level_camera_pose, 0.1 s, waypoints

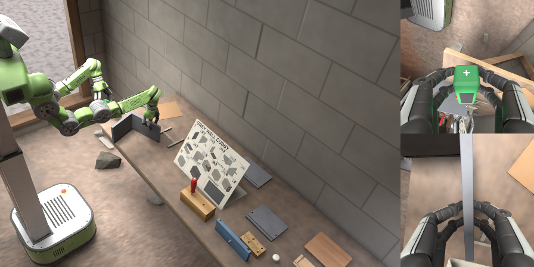R -183 1438 1613, -10 99 7, 54 0 84, 8, tips 18 -10 145, 18 13 146, -18 13 146, -18 -10 146. L -480 1445 1803, 31 87 -38, 53 17 83, 35, tips 19 24 146, 18 -27 145, -18 -26 146, -18 25 145. Base. Camera 2340, 6 67 74, 100 -8 0
R454860653490599507554500584008t500500500i500500500m500500500r500500500 L380861701531587462553517583035t500500500i500500500m500500500r500500500 B500500500

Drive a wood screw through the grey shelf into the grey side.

R453862654489599507553500585000t500533478i500453464m500453463r500547462 L382861699531587462555517582020t499462479i500550471m501551469r500451470
